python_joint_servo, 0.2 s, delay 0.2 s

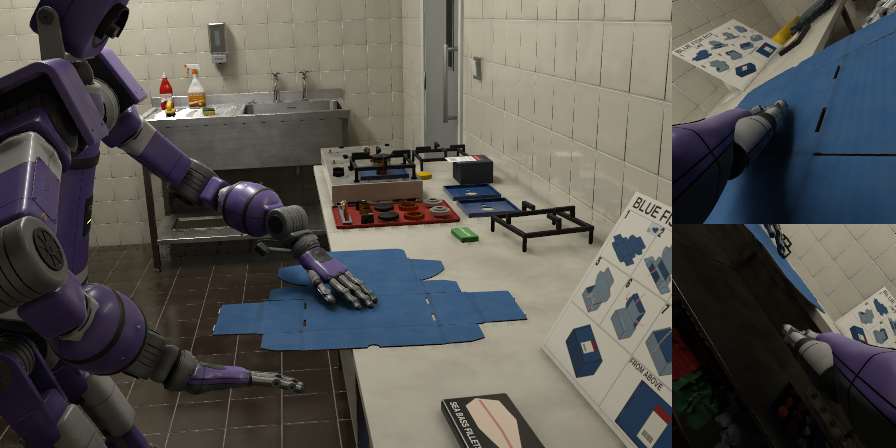R joints 39 72 -89 116 -45 -46 97, 324 -274 781, 33 -14 -93, 89 38 26, 29, tips 55 104 75, 27 144 97, 5 153 102, -18 145 97. L joints 50 37 -59 92 52 -33 -11, 494 58 826, 17 -14 -98, -59 77 -21, 31, tips 56 -104 74, 27 -144 96, 4 -155 100, -18 -144 98. Torso joints 493. Base. Camera 413 -1324 1420, 7 96 -28, 100 -8 -4
right.servo_j([0.676, 1.257, -1.550, 2.031, -0.787, -0.807, 1.701])
right.gripper.move(0.029)
right.move_thumb(0.055, 0.104, 0.075)
right.move_index(0.027, 0.144, 0.097)
right.move_middle(0.005, 0.153, 0.102)
right.move_ring(-0.018, 0.145, 0.097)
left.servo_j([0.879, 0.647, -1.028, 1.607, 0.914, -0.582, -0.193])
left.gripper.move(0.031)
left.move_thumb(0.056, -0.104, 0.074)
left.move_index(0.027, -0.144, 0.096)
left.move_middle(0.004, -0.155, 0.100)
left.move_ring(-0.018, -0.144, 0.098)
torso.move(0.493)
base.move(0.000, 0.000, 0.000)

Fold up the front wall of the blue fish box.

right.servo_j([0.692, 1.027, -1.508, 1.963, -0.719, -0.970, 1.549])
right.move_index(0.027, 0.143, 0.097)
left.servo_j([0.892, 0.632, -1.038, 1.590, 0.901, -0.635, -0.177])
left.gripper.move(0.016)
left.move_index(0.027, -0.137, 0.103)
left.move_middle(0.004, -0.146, 0.109)
left.move_ring(-0.018, -0.142, 0.101)
